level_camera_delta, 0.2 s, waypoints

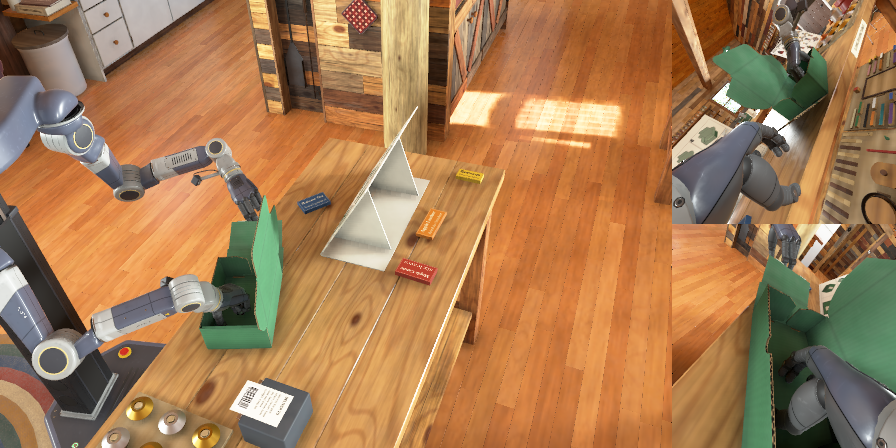R -363 1152 973, 1 100 -1, 51 1 86, 45, tips 16 15 124, 24 76 124, 6 74 125, -10 41 64, -21 40 58. L -344 1130 1320, 35 90 -27, -32 39 86, 48, tips 15 -15 124, 23 -78 125, 6 -78 125, -10 -40 66, -21 -39 59. Base. Camera 1169, -6 66 75, 100 9 0

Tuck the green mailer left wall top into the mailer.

R497521497497500502498t499504500i500500501m500502501r500500499l500500500 L502485475492502496501t500500500i500500500m500500500r500500500l500500499 B500500500
